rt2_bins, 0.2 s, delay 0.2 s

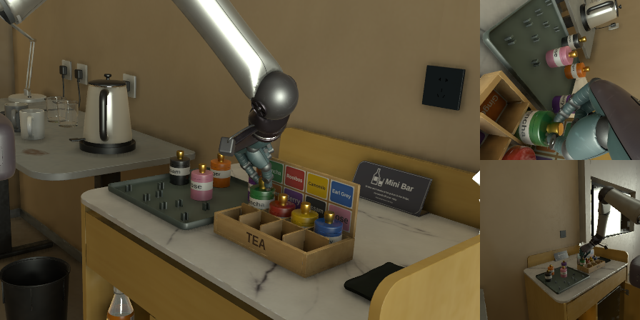R 597 -116 101, 50 -1 -87, 4 100 1, 4, tips 15 33 124, 16 61 125, 7 44 69, -10 40 62, -20 38 55. Base. Camera -142 -871 417, 65 72 -25, 75 -66 5

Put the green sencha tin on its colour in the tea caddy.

0 128 128 127 128 128 128 255 128 128 128 128 128 128 128 128 128 128 128 128 128 128 128 128 128 128
